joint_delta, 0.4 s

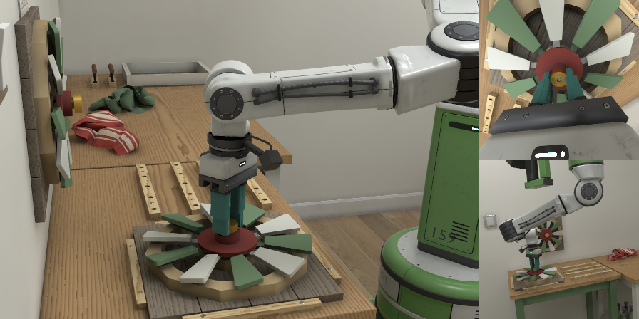R joints -35 70 96 85 -70 -83 32, 810 -106 77, 0 0 -100, 100 10 0, 29. Torso joints 486. Base. Camera 1448 435 483, -73 -60 -33, -64 77 2

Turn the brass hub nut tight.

R507531536495465534956471 B500500500
